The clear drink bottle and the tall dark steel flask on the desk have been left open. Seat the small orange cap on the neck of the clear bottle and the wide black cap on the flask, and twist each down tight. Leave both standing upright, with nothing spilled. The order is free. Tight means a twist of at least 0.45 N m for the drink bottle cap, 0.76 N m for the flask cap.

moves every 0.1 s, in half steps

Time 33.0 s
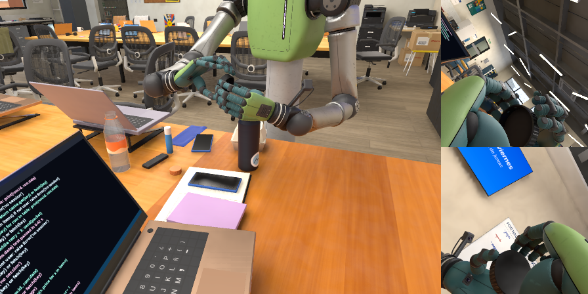C527 R504551441576534444548413511061t515509624i521585625m504586625r488586621l473586610e475555541 L507550439424466555550524583055t515489624i521420625m504419625r488425621l473423609e612587493

R500500500500500498500t500500501i500495500m500495500r500495500l500500499
Ri500495500m500495500r500495500l499503498
R500500500500500500500i500499500m500501500r500495500l499503498
R500500500t501508499i500498500m500501500l499497498
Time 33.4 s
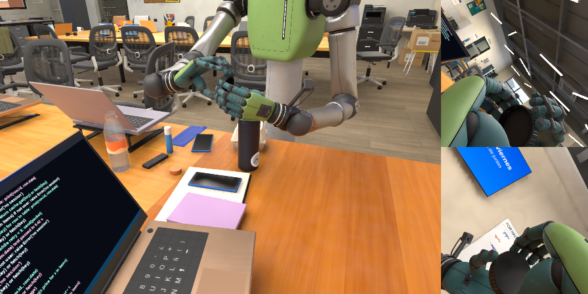C527 R504551441576534444547412511058t515508625i521581625m504582625r488579621l473582611e475556541 L507551439424466555550524583055t515489624i521420625m504419625r488425621l473423609e612587493

Rt501515499i500496500m500499500
Rt501518498i499492500m500496500
Rm500495499
Rt501516498i499490499m500494499r500498500l500499500
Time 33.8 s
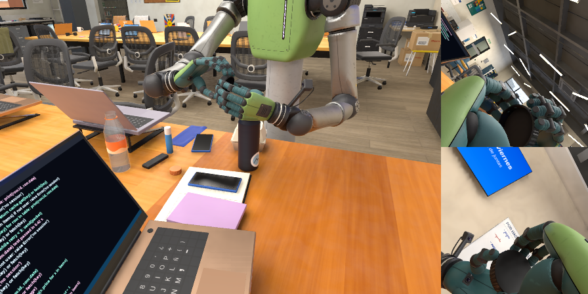C527 R504551441576534444547413511055t515512624i521582626m504583625r488578621l473579609e475556541 L507550439424466555550524583055t515489624i521420625m504419625r488425621l473423609e612587493

hold
Lt501488499i500507499m500505499
Ri500490499 L500500500498500502500t500496500i500503500m500502500
Lt500501500i500499500m500499500r500499500l500499500
Li500499500m500499500r500498500l500498500
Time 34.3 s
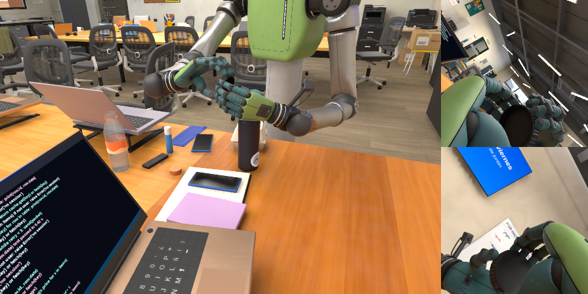C527 R504551441576534444547413511055t515512624i521581626m504582625r488576621l473578609e475556541 L507550439424466556550525583057t516491624i521419625m504418625r488425621l473423609e611587493

Lt500502500i500498500m500498500r500497500l500497500
Lt499502500i500498500m500497500r500497500l500497500
Lt499505500i500494500m500494500r500493500l500493500
Lt499509500i500489500m500490500r500484500l500486498
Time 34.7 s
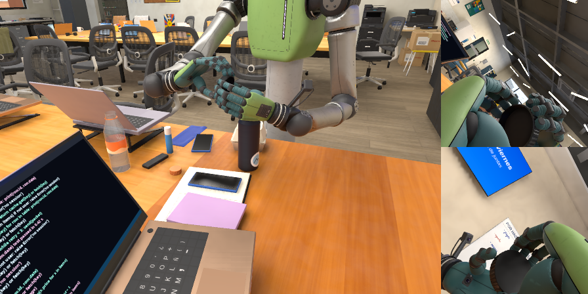C527 R504551441576534444547413511054t515512624i521581626m504582625r488576621l473578609e475556541 L507550439424466556550525583066t515495624i521414626m504413625r488419621l472416610e611587493

L502502498t500513500i500488500m500486500r500484500l500483496
L513506491t500513500i500489501m500486500r500484500l500485495
L528512480500500498500m500491500r500490500l500491496
L549520465499500492500i500495500r500493500
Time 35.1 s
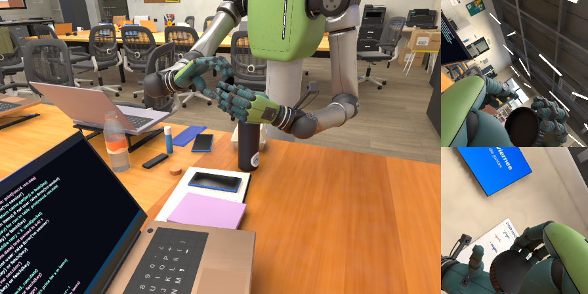C527 R504551441576534444547413511054t515512624i521581626m504582625r488576621l473578609e475556541 L511552436424467556550524583094t515509624i521400626m504398625r488400622l472399604e613586493

R502500500500500502500 L565528457497498486500i500497499
R506498502503498508500 L573530463496496476500r500498500
R511494509507496515500t499516498 L570532479494494469500e594468483
R517490513512496523500 L569536495492494467500
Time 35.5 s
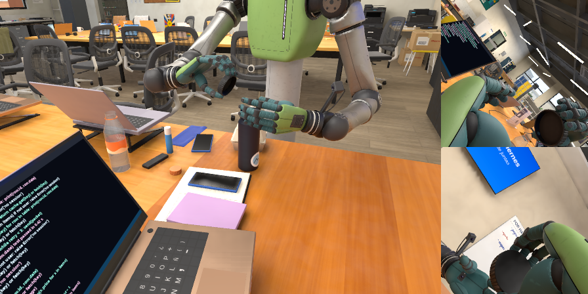C527 R506550442574542447554416509054t514512624i521581626m504582625r488576621l473578609e474555542 L526560429417484554551518584096t515509624i521398625m504398625r488397622l472398604e628582489

R521488514516496529500 L570540509491494465500
R525488516516494529500 L567540521491494465500
R525488516516492529500 L562540527492494467500
R525490516518492531500 L560542530492496467500
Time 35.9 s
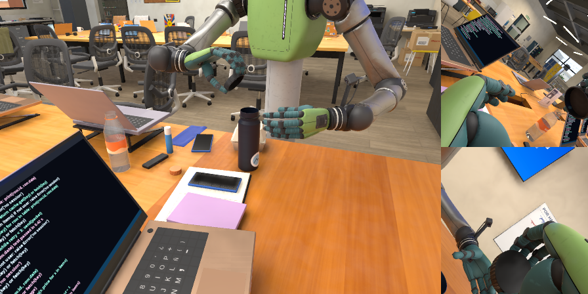C527 R511549446564564457571430502054t514512624i521581626m504583625r488576621l473578609e467550544 L540570434414510550551510586096t515509624i521398625m504398625r488397622l472398604e649572492

R527490514518494531500e470456494 L554544532492496467500
R529492514516494529500t502516498e475454490 L538552535491494465500
R527494514516494529500 L515556537492494467500
R527498512518494531500 L488552533494496469500
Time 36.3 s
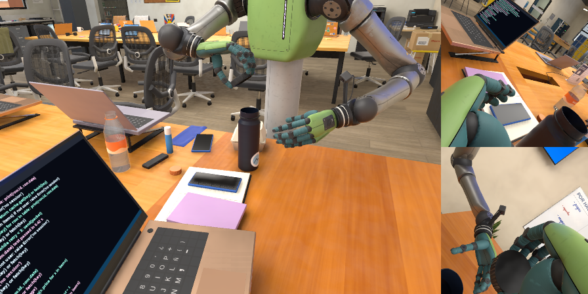C527 R517548449548582469586448498054t514512624i521581626m504582625r488576621l473578609e462541542 L547583441417534545549502587096t515509624i521398625m504398625r488397622l472398604e662561494

R529502510516492531500 L470540526494496475500e527442428
R530508506516492529500 L469528518495498486500e510464441
R530510506516494529500 L477520512e496494474
R528514504516494529500 L487510507e494504494
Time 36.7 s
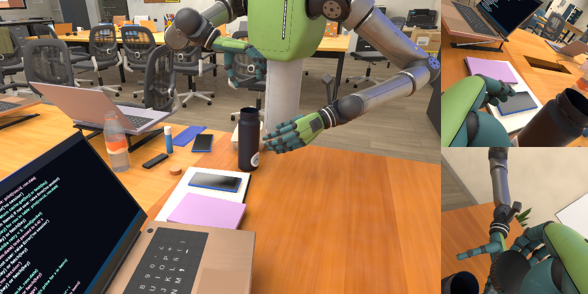C527 R523551451529594482595470497054t514512624i521581626m504582625r488576621l473578609e462531536 L541589445420542543548500588096t515509624i521398625m504398625r488397622l472398604e665554484

R524518502516494529500 Le498502498
R522520500516494529500
R520522499516494529500e523450462
R514526499514494527500e521446465
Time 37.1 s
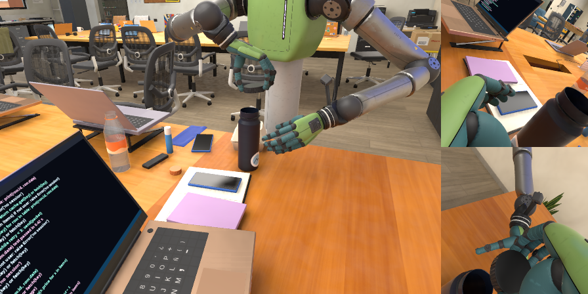C527 R526556452508600495600492499054t514512624i521581626m504582625r488576621l473578609e466522528 L541589445420542543548500588096t515509624i521398625m504398625r488397622l472398604e665554483

R508528499512496523500e518454471
R504528500507498513500e511472485
R502522500e502490496
R500512500500500500500
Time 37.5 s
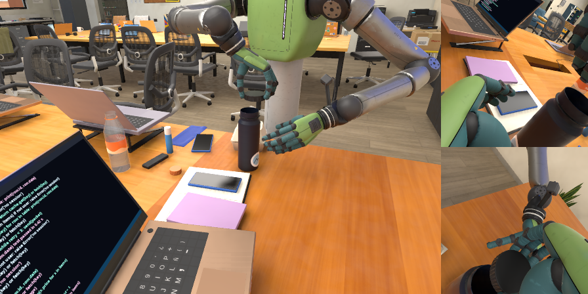C527 R527561452500600500600500501054t514512624i521581626m504582625r488576621l473578609e469515524 L541589445420542543548500588096t515509624i521398625m504398625r488397622l472398604e665554483

hold
hold
hold
L489504507t500498500i500502500m500501500r500502500l500501500
L475510516
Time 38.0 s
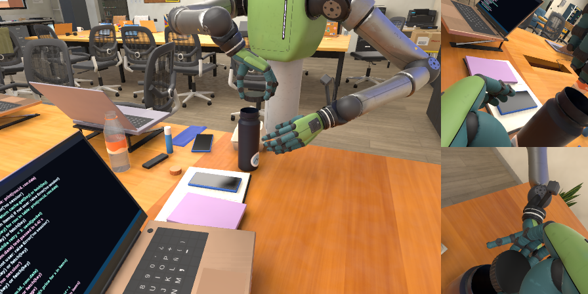C527 R527561452500600500600500501054t514512624i521581626m504582625r488576621l473578609e469515524 L540589445420542543548500588095t515508624i521398625m504398625r488397622l472399604e664554483

L460514525r500501500
L452516531
L448516530
L448514528
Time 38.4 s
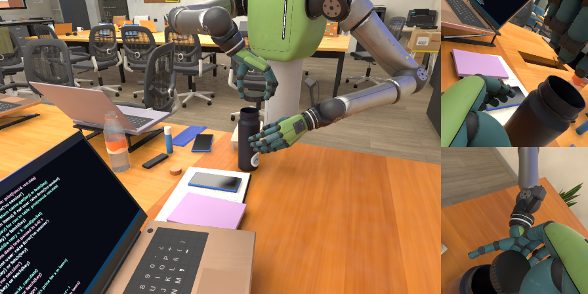C527 R527561452500600500600500501054t514512624i521581626m504582625r488576621l473578609e469515524 L530592451420542543548500588092t515507624i521400625m504399625r488398622l473403606e657563486

L454512525
L466508520
L477506514
L485504509
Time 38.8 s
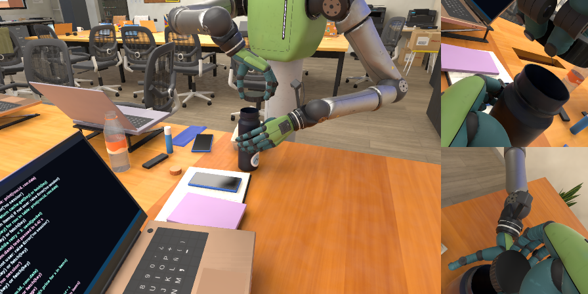C527 R527561452500600500600500501054t514512624i521581626m504582625r488576621l473578609e469515524 L522594456420542543548500588092t515507624i521400625m504399625r488398622l473403606e649572493

L492502503
L498500500
hold
hold
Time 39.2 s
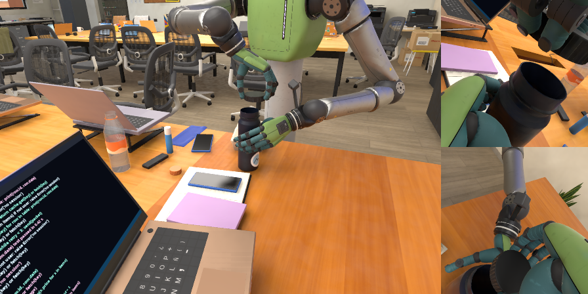C527 R527561452500600500600500501054t514512624i521581626m504582625r488576621l473578609e469515524 L521594456420542543548500588092t515507624i521400625m504399625r488398622l473403606e648573493

R494508504500500498500 Lt500496500i500503500m500502500r500502500l499502501
R490514505500500494500 Lt500493500i500506500m500505500r500505500
R488516505501500492500
R488514505501500492500 Li500504500m500505500r500505500
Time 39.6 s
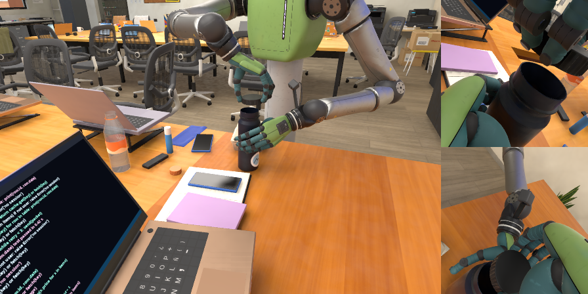C527 R525564453504600500600496501054t514512624i521581626m504582625r488576621l473578609e468518526 L521594456420542543548500588081t515500624i521406625m504403625r488403622l472406607e648573493

R489514507501500492500 Lt500497500i500501500m500501500
R489514507499500492500 Lt500500501i500501500m500503500
R487516507501500492500 Lr500501500
R490514505501500492500 Lt500501500
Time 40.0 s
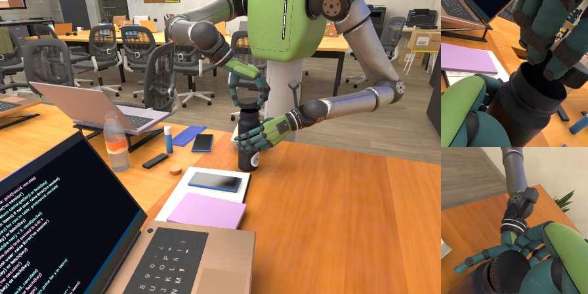C527 R523567454510599500599490501054t514512624i521581626m504582625r488576621l473578609e466522528 L521594456420542543548500588078t515500625i521407625m504406625r488406622l472406607e648573493

R494514504
R498514502
R500512500
R500510500
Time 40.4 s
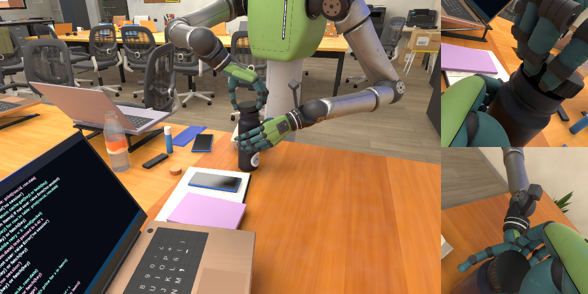C527 R522570455512599500599488501054t514512624i521581626m504582625r488576621l473578609e466524529 L521594456420542543548500588078t515500624i521407625m504406625r488406622l472406607e648573493

R502506500
R506502500
R508500501500500502500
R508502501500500504500
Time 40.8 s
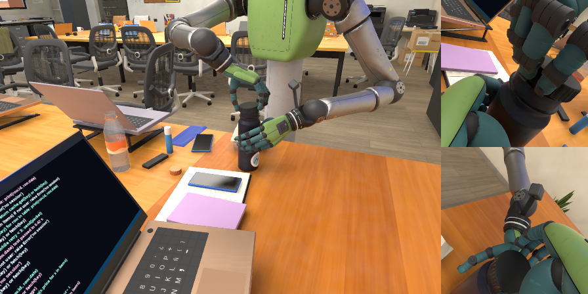C527 R523571455511599500599489501054t514512624i521581626m504582625r488576621l473578609e466525529 L521594456420542543548500588078t515500624i521407625m504406625r488406622l472406607e648573493

R506502498499500508500
R504502498499500512500t503516498i499490499
R504502500499500514500
R504502500499500512500e503478492
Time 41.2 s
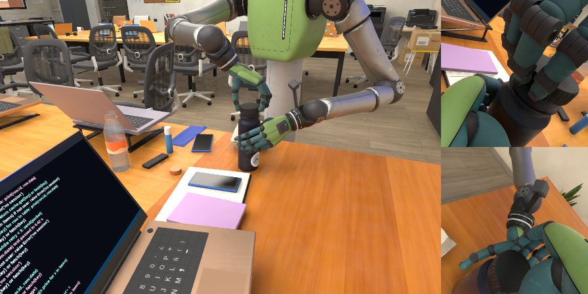C527 R524571455502600499600498501054t516512624i521582626m504582625r488576621l473578609e466523528 L521594456420542543548500588078t515500624i521407625m504406625r488406622l472406607e648573493

R502502500501500508500
Rt500516498
hold
hold
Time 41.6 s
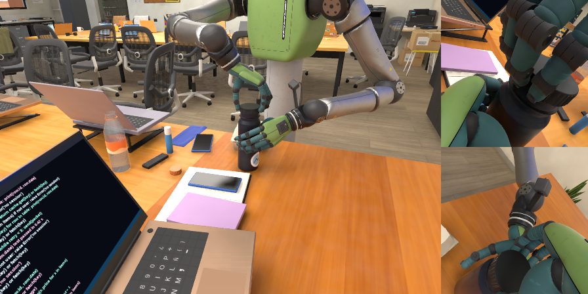C527 R524571455499600500600501501054t516512624i521582626m504582625r488576621l473578609e467520527 L521594456420542543548500588078t515500624i521407625m504406625r488406622l472406607e648573493

R498502500t501525496i499485498m501492499 Lt500494500i500505500m500505500r500505500l500505502
R498508500t501531493i499482497m501491498 L498500502
R498510500t501532493 L496500502i500505500m500505500r500505500l500505501
R498510500t502533492i499480496m501489498r500499500l500499500 L494500502t500495500i500505500m500505500r500505500l500504500
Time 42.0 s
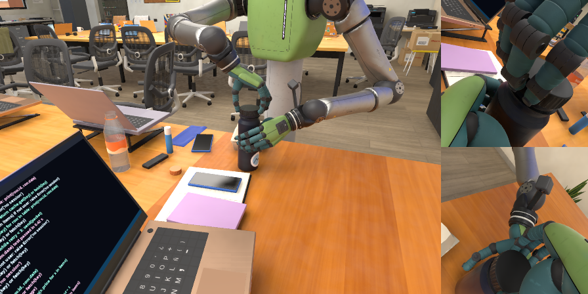C527 R524573455500600500600500501053t515513624i521581625m504583625r488576621l473578609e467521527 L520594456420542543548500588067t515494624i521412625m504412625r488411622l473412609e648573494

R498508500i499480497 Lt500495500i500505500m500505500r500505500l500504500
Lt500495500i500505500m500505500r500505500l500505500
R500500500r500496499 L500500500t500495500i500505500m500505500r500499500l500505500
Lt500495500i500505500m500505500l500500499
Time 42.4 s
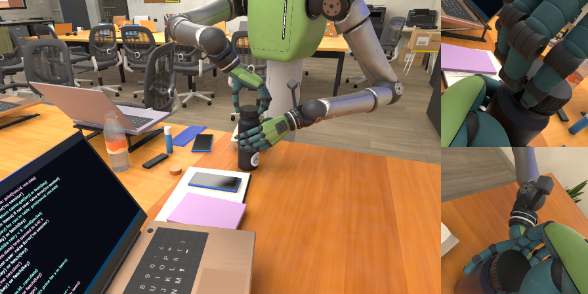C527 R524573455500600500600500501053t515514624i521582625m504583625r487575621l473577609e467521527 L520594456420542543548500588056t515489624i521419625m504418626r488414622l472417609e647574494

Lt500501500i500505500m500505500l500498500
Lt500501500i500505500m500501500
Lt500498500i500501500l500502501
Lt500494500m500501499l500501500
Lt500491500i500501500m500502499r500501500
